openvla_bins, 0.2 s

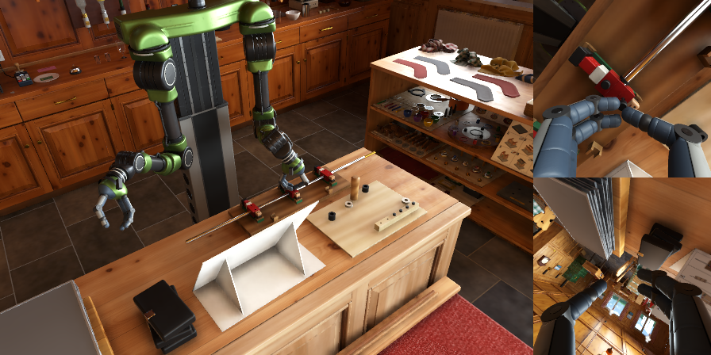R -461 141 1264, 19 91 -35, 64 15 75, 41, tips 0 -30 145, 12 29 147, -12 29 147. L 110 47 1690, 6 79 60, 96 11 -25, 1, tips 0 8 128, 12 -11 131, -12 -7 130. Base. Camera 1967, -6 -81 -58

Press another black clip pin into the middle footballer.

128 128 128 128 128 128 84 128 128 128 128 128 128 128 128 128 128 130 128 128 128 128 0 128 129 129 128 127 129 128 128 128 128 128 128
